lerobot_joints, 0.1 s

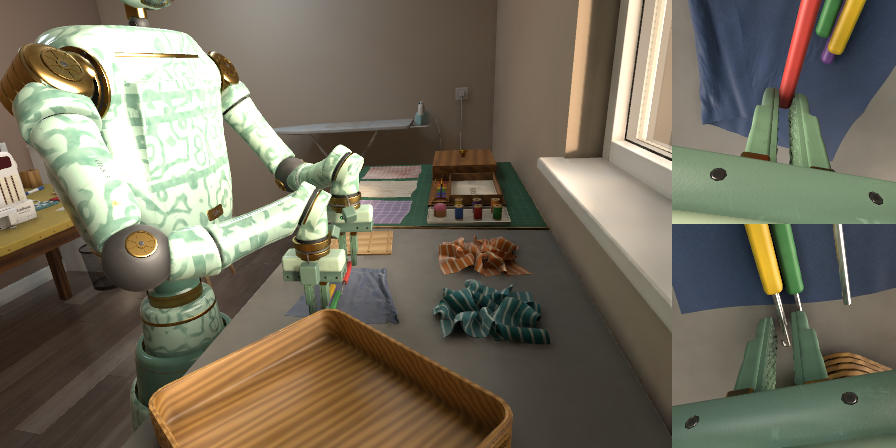R joints 42 23 -63 96 80 -116 4, 406 -103 28, 0 0 -100, 100 7 0, 14. L joints 36 8 -46 92 80 -137 18, 427 60 64, 0 0 -100, -99 -13 0, 10. Torso joints 370. Base. Camera 670 -792 454, -28 90 -33, 96 27 -8
{"right_j1.pos": 41.6, "right_j2.pos": 23.2, "right_j3.pos": -62.7, "right_j4.pos": 96.5, "right_j5.pos": 80.3, "right_j6.pos": -115.5, "right_j7.pos": 3.6, "right_grip.pos": 12, "left_j1.pos": 35.9, "left_j2.pos": 7.6, "left_j3.pos": -45.7, "left_j4.pos": 91.8, "left_j5.pos": 79.7, "left_j6.pos": -137.3, "left_j7.pos": 17.6, "left_grip.pos": 9, "t1.pos": 369.9, "forward.pos": 0.0, "left.pos": 0.0, "turn_left.pos": 0.0}

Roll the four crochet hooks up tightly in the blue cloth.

{"right_j1.pos": 41.8, "right_j2.pos": 23.3, "right_j3.pos": -62.7, "right_j4.pos": 96.9, "right_j5.pos": 80.9, "right_j6.pos": -116.0, "right_j7.pos": 4.1, "right_grip.pos": 12, "left_j1.pos": 35.9, "left_j2.pos": 7.7, "left_j3.pos": -45.7, "left_j4.pos": 91.8, "left_j5.pos": 79.8, "left_j6.pos": -137.3, "left_j7.pos": 17.6, "left_grip.pos": 7, "t1.pos": 369.9, "forward.pos": 0.0, "left.pos": -0.1, "turn_left.pos": 0.0}
